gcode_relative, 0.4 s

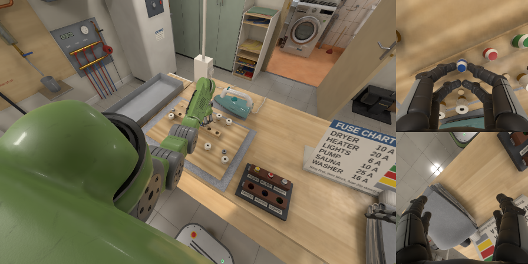R 468 -413 205, 0 1 -100, 58 81 1, 126, tips 18 -74 147, 18 74 147, -18 74 147, -18 -74 147. L 608 389 56, 0 0 -100, 37 93 0, 17, tips 18 15 146, 18 -17 146, -18 -8 143, -18 8 143. Base. Head 37 53. Camera 93 45 767, 48 37 -80, 60 -80 0

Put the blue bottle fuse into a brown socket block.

T2 G91 G1 X0.0 Y0.9 Z6.9 A0.0 B0.0 C0.0 S1.0
T2 M100 (thumb) 0.0 -3.6 -2.4
T2 M100 (index) 0.0 3.6 -2.5
T2 M100 (middle) 0.0 3.4 -1.6
T2 M100 (ring) 0.0 -3.4 -1.6
